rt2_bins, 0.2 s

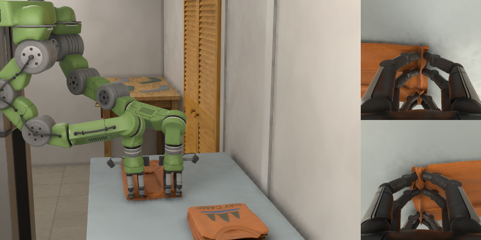R 393 -171 795, 4 9 -99, -17 98 9, 2, tips 18 -10 144, 18 8 143, -18 8 143, -18 -8 143. L 518 -151 796, -4 6 -100, 17 -98 -7, 3, tips 19 10 144, 18 -8 142, -18 -9 143, -18 9 143. Base. Camera 581 -1880 1425, -2 98 -21, 100 2 0

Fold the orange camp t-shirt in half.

0 128 128 127 128 128 128 255 128 130 127 128 125 126 128 125 126 128 131 126 128 129 127 128 128 128 255 128 124 125 128 133 125 128 133 125 128 122 125 128 128 128
